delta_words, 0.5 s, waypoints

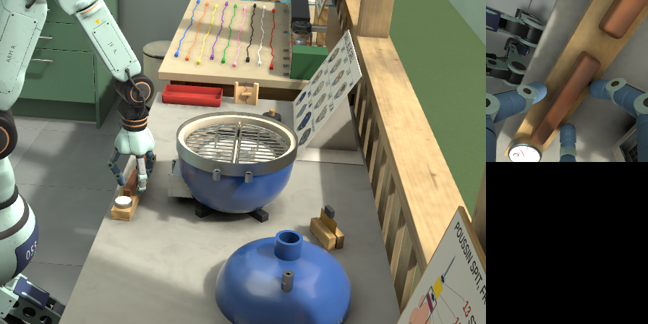R -217 860 1539, -1 100 1, 100 1 -8, 51, tips 0 -32 147, 30 17 146, -30 19 147. Base. Camera 901, 3 46 89, 100 -6 0

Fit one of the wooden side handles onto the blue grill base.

R left 2 up 5 cw 1 close 51t500529488i466480482m534478481 B500500500
